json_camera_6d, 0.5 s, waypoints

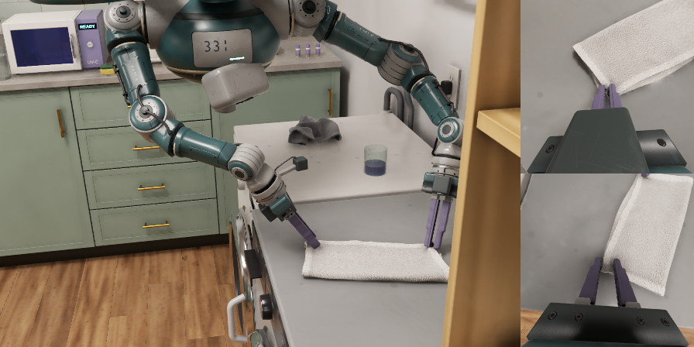R 108 136 1275, 59 69 42, 19 39 -90, 23. L 352 140 1241, -22 98 -5, -87 -17 46, 7. Camera 661, -4 -92 -40
{"right": {"position": [0.108, 0.136, 1.275], "rotation": [0.786, -0.610, -0.102, 0.187, 0.393, -0.900], "gripper": 0.023}, "left": {"position": [0.352, 0.140, 1.241], "rotation": [-0.441, -0.141, -0.886, -0.871, -0.169, 0.461], "gripper": 0.007}}

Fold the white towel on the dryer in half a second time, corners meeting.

{"right": {"position": [0.091, 0.115, 1.276], "rotation": [0.787, -0.609, -0.103, 0.186, 0.393, -0.901], "gripper": 0.030}, "left": {"position": [0.362, 0.124, 1.228], "rotation": [-0.439, -0.134, -0.888, -0.873, -0.168, 0.457], "gripper": 0.030}}
